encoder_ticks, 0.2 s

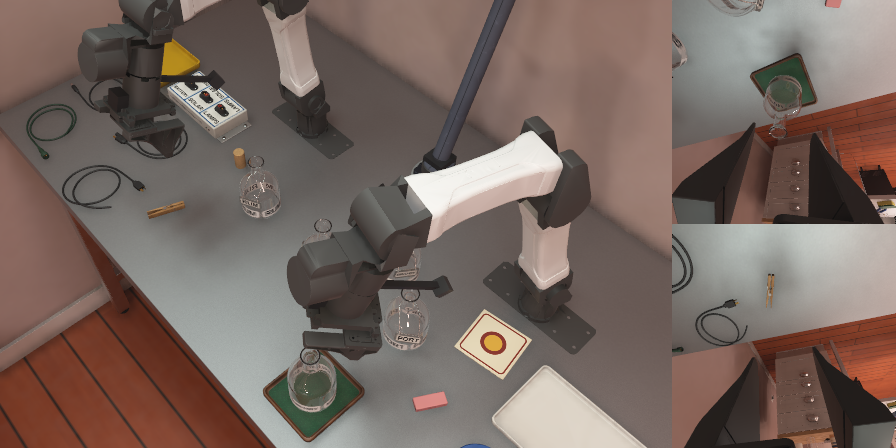R joints 1 8 79 72 90 1, 402 -296 992, 34 0 -94, 0 100 1, 60. L joints 15 15 74 75 82 -20, 406 197 982, 24 -21 -95, 59 80 -3, 60. Camera 729 522 1819, -41 -46 -79, -74 67 0
2054,2141,2950,2873,3072,2058,60,2221,2214,2885,2899,2982,1823,60

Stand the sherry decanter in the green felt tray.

done
